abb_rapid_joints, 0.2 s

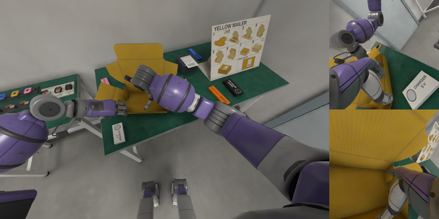R joints 69 6 -61 89 17 -108 94, 489 20 840, -16 13 -98, 78 -59 -21, 96, tips 15 -36 106, 21 130 106, 4 130 108, -13 131 104. L joints 23 58 -13 123 81 -55 -59, 397 194 877, 31 -7 -95, -14 98 -12, 54, tips 15 -12 125, 21 -81 126, 4 -81 126, -13 -81 122. Torso joints 447. Base. Head -4 59. Camera 147 -5 1316, 52 -4 -86, -7 -100 0
T_ROB_R: MoveAbsJ [68.8,6.4,-61.2,89.2,16.7,-108.1,93.6], vmax, fine, tool0;
T_ROB_R: g_MoveTo 96.0;
T_ROB_R: Set_thumb [15.1,-35.8,106.4];
T_ROB_R: Set_index [20.9,130.5,106.3];
T_ROB_R: Set_middle [4.4,129.8,108.4];
T_ROB_R: Set_ring [-12.5,131.1,104.3];
T_ROB_L: MoveAbsJ [23.0,58.3,-13.5,122.5,80.6,-55.5,-58.9], vmax, fine, tool0;
T_ROB_L: g_MoveTo 53.6;
T_ROB_L: Set_thumb [15.0,-12.5,124.7];
T_ROB_L: Set_index [20.9,-80.9,125.7];
T_ROB_L: Set_middle [4.2,-81.2,125.6];
T_ROB_L: Set_ring [-12.5,-80.6,121.7];
Set_torso [446.9];
Set_base [0.0,0.0,0.0];
Set_head [-4.0,58.9];

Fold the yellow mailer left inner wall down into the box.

T_ROB_R: MoveAbsJ [68.7,6.4,-61.1,89.1,16.7,-108.1,93.7], vmax, fine, tool0;
T_ROB_R: Set_thumb [15.0,-36.0,106.3];
T_ROB_R: Set_index [16.9,133.4,103.3];
T_ROB_R: Set_middle [6.4,125.8,110.4];
T_ROB_R: Set_ring [-12.6,131.2,104.2];
T_ROB_L: MoveAbsJ [23.8,55.4,-13.3,118.2,79.8,-50.3,-68.5], vmax, fine, tool0;
T_ROB_L: g_MoveTo 49.8;
T_ROB_L: Set_thumb [15.0,-15.5,124.7];
T_ROB_L: Set_index [20.9,-75.9,125.7];
T_ROB_L: Set_middle [4.2,-76.2,125.6];
T_ROB_L: Set_ring [-12.5,-75.6,121.7];
